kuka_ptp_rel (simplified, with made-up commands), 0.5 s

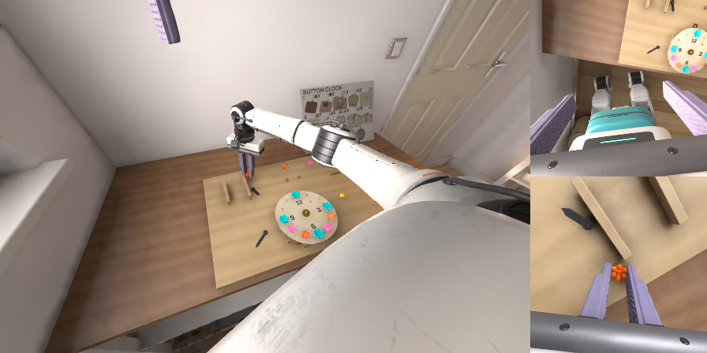R joints 70 30 -65 50 -112 90 -104, 608 -316 40, 0 0 -100, 87 49 0, 22. L joints 150 -3 -103 55 -31 112 -117, 340 -30 531, 0 0 -100, 0 -100 0, 128. Torso joints 330. Base. Camera 136 -49 542, 57 -43 -70, -60 -80 0

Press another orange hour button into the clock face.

R: PTP_REL {A1 -1.48, A2 11.63, A3 1.89, A4 24.36, A5 3.87, A6 7.20, A7 8.70}
R: GRIP(13.8)
L: PTP_REL {A1 -0.02, A2 -0.07, A3 -0.01, A4 -0.10, A5 -0.01, A6 0.04, A7 -0.03}
